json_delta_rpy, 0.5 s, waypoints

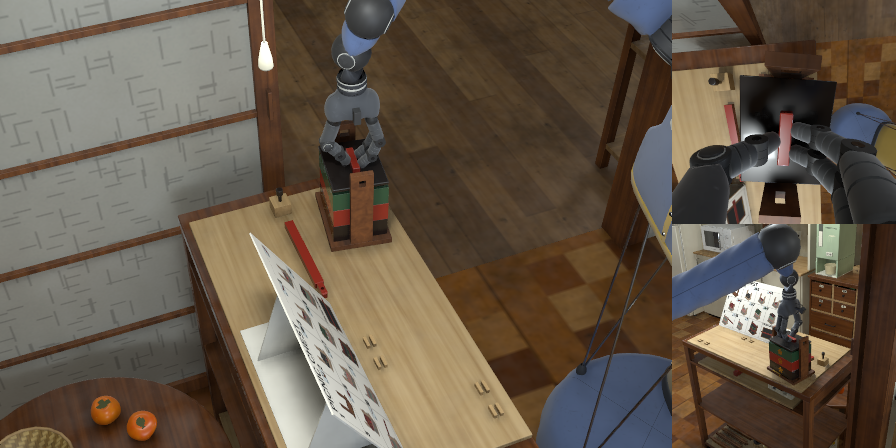R 753 -238 199, -1 0 -100, -99 -10 1, 10, tips 0 -16 174, 15 17 176, -15 17 177. Base. Camera 951 1257 1478, -8 -71 -70, -99 12 -1

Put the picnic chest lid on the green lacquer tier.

{"arm": {"position": {"x": -0.1, "y": -0.1, "z": -5.4}, "grip": 0.00, "thumb": {"thumb_x": 0.0, "thumb_y": 13.0, "thumb_z": -5.0}, "index": {"index_x": 0.0, "index_y": -10.0, "index_z": -3.0}, "middle": {"middle_x": 0.0, "middle_y": -12.0, "middle_z": -4.0}}}
